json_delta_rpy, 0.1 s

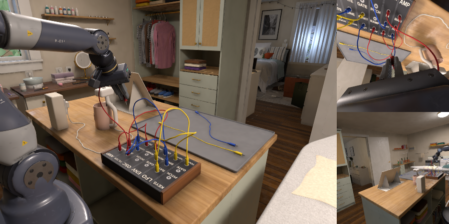R 410 78 267, 50 15 -86, -56 80 -19, 11. Base. Camera -20 -544 470, 69 64 -34, 68 -74 -1

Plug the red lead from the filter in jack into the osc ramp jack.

{"arm": {"position": {"x": -1.1, "y": -20.2, "z": -11.1}, "rotation": {"roll": 4.3, "pitch": -1.3, "yaw": -3.4}, "grip": 0.00}}
